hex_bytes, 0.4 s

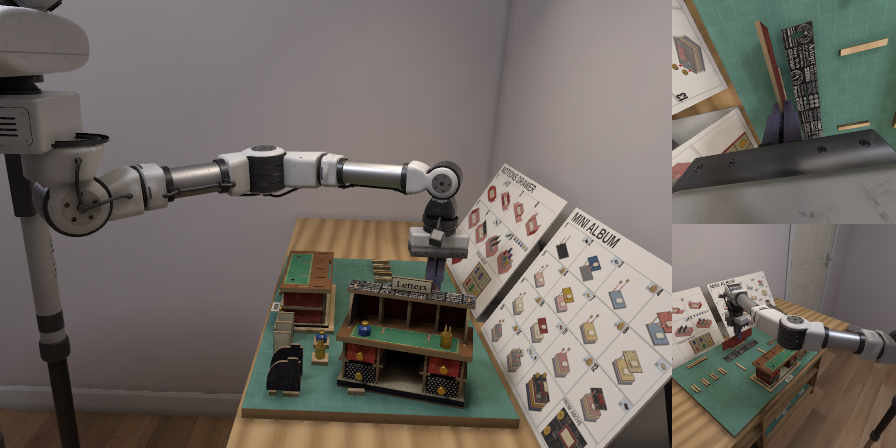R 213 427 983, 0 100 0, -100 0 1, 3. Base. Camera 506, 1 29 96, 100 -3 0

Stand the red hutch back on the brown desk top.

7D7B965B67867FA804FFF800800800
